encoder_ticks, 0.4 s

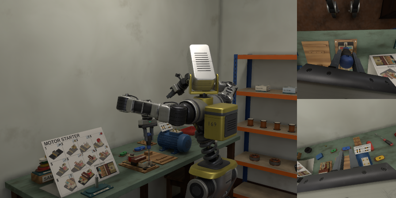R joints 120 74 -96 125 -111 72 55, 484 -291 420, 79 0 -62, 0 -100 0, 17. L joints 97 15 -102 92 -78 83 -119, 407 17 197, -11 2 -99, 24 97 0, 32. Torso joints 468. Base. Camera -831 1449 717, 65 -75 -14, -76 -65 0
3419,2886,957,3469,788,2871,2675,17,3152,2222,888,3100,1164,2987,692,32,468,0,0,2048

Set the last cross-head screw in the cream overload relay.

3443,2885,929,3470,789,2864,2678,17,3172,2262,863,3144,1171,2903,1298,23,469,0,0,2048
